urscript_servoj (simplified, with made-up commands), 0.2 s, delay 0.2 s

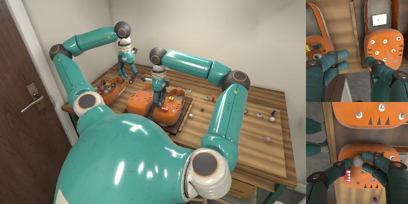R joints 130 25 -66 97 107 -97 88, 351 106 126, 0 0 -100, 97 26 0, 17, tips 0 -18 145, 12 17 146, -12 17 146. L joints 129 100 -73 120 -60 105 -37, 378 311 183, -1 0 -100, 1 -100 0, 30, tips 0 24 145, 12 -23 146, -12 -23 146. Torso joints 394. Base. Camera -213 -284 678, 62 47 -62, 58 -81 -3
right: servoj([2.2715, 0.4412, -1.1557, 1.6997, 1.8651, -1.7003, 1.5380])
right: rq_move(220)
right: set_thumb([0.000, -0.018, 0.145])
right: set_index([0.012, 0.017, 0.146])
right: set_middle([-0.012, 0.017, 0.146])
left: servoj([2.2549, 1.7498, -1.2685, 2.0908, -1.0504, 1.8248, -0.6479])
left: rq_move(194)
left: set_thumb([0.000, 0.024, 0.145])
left: set_index([0.012, -0.023, 0.146])
left: set_middle([-0.012, -0.023, 0.146])
set_torso([0.394])
set_base([0.000, 0.000, 0.0000])

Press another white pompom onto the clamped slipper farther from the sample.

right: servoj([2.2492, 0.5853, -1.1187, 1.8054, 1.9067, -1.7326, 1.6001])
right: rq_move(211)
right: set_thumb([0.000, -0.019, 0.145])
right: set_index([0.012, 0.019, 0.146])
right: set_middle([-0.012, 0.018, 0.146])
left: servoj([2.2549, 1.7481, -1.2686, 2.0904, -1.0508, 1.8247, -0.6468])
left: rq_move(193)
left: set_thumb([0.000, 0.024, 0.146])
set_base([0.000, 0.000, -0.0001])
